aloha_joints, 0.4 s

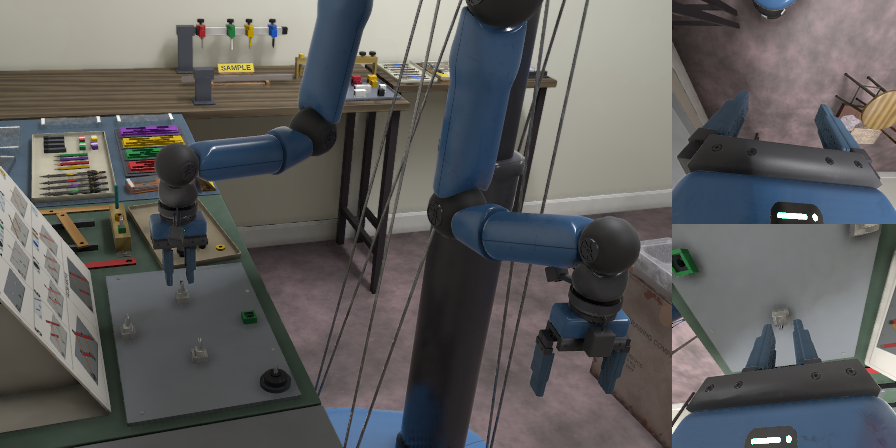R joints -16 6 91 0 -97 115, 460 -110 858, 0 0 -100, 99 -16 0, 28. L joints 90 -10 123 0 -113 -20, 80 499 938, 0 0 -100, -94 34 0, 94. Torso joints 770. Base. Camera 835 1076 1604, -46 -77 -45, -88 48 7
[1.570, -0.168, 2.142, 0.000, -1.974, -0.351, 1.00, -0.271, 0.105, 1.593, -0.001, -1.700, 2.003, 0.29, 0.770, 0.000, 0.000, 0.000]

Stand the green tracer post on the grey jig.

[1.569, -0.168, 2.142, -0.001, -1.974, -0.350, 1.00, -0.069, 0.109, 1.662, -0.001, -1.773, 1.809, 0.29, 0.770, 0.000, 0.000, 0.000]
